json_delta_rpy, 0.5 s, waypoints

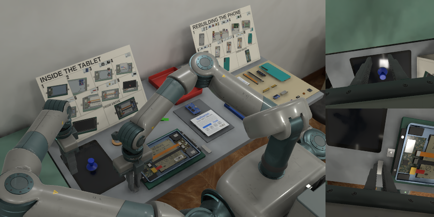R 411 212 15, 0 0 -100, 0 -100 0, 15. L 581 373 70, 0 0 -100, 100 0 0, 50. Camera -208 574 1022, 59 -46 -66, -59 -81 3

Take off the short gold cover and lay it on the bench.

{"right": {"position": {"x": 3.5, "y": -38.6, "z": 33.8}, "grip": 0.23}, "left": {"position": {"x": -0.1, "y": 0.0, "z": 0.0}}}
